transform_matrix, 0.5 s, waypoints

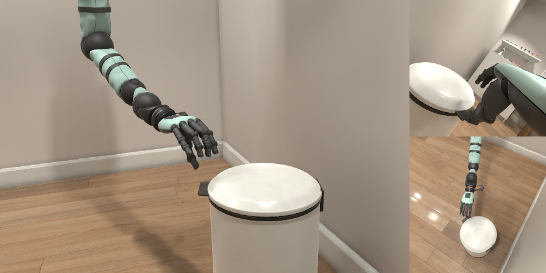R 415 130 417, 58 17 -80, 77 19 60, 67, tips 15 7 124, 24 89 125, 5 88 125, -15 89 122, -36 85 110. Base. Camera 1151 -156 688, -89 36 -27, 38 92 -5
matrix: -0.251 0.774 0.581 0.415 0.968 0.190 0.166 0.130 0.018 0.604 -0.797 0.417; gripper: 0.067; thumb: 0.015 0.007 0.124; index: 0.024 0.089 0.125; middle: 0.005 0.088 0.125; ring: -0.015 0.089 0.122; little: -0.036 0.085 0.110
base: 0.000 0.000 0.000

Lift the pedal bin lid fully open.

matrix: -0.305 0.637 0.708 0.430 0.952 0.205 0.226 0.097 -0.001 0.743 -0.669 0.374; gripper: 0.068; thumb: 0.015 0.005 0.124; index: 0.024 0.089 0.126; middle: 0.005 0.089 0.125; ring: -0.015 0.088 0.122; little: -0.037 0.089 0.109
